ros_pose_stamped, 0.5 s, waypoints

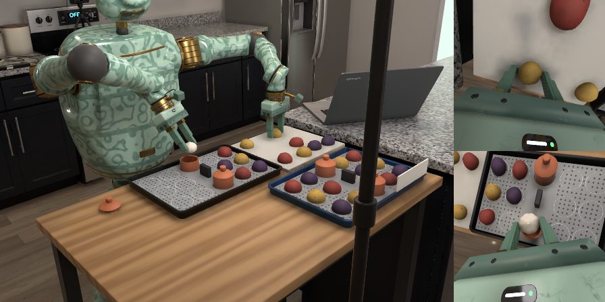R 358 23 94, 51 23 -83, 42 -91 0, 40. L 351 410 27, 1 0 -100, 14 -99 0, 52. Base. Camera 1386 -701 596, -70 60 -39, 66 75 -3
right_pose: {position: {x: 0.3583, y: 0.0227, z: 0.0936}, orientation: {x: -0.934, y: -0.204, z: -0.288, w: 0.061}}
right_gripper: {position: 0.0405}
left_pose: {position: {x: 0.3508, y: 0.4096, z: 0.0274}, orientation: {x: -0.997, y: -0.071, z: -0.003, w: 0.001}}
left_gripper: {position: 0.0521}
base: {forward: 0.0000, left: 0.0000, turn_left: 0.000}

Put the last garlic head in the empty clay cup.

right_pose: {position: {x: 0.3543, y: 0.0208, z: 0.0914}, orientation: {x: -0.884, y: -0.364, z: -0.272, w: 0.110}}
right_gripper: {position: 0.0366}
left_pose: {position: {x: 0.3508, y: 0.4098, z: 0.0265}, orientation: {x: -0.997, y: -0.073, z: -0.007, w: -0.001}}
base: {forward: 0.0003, left: 0.0003, turn_left: 0.000}
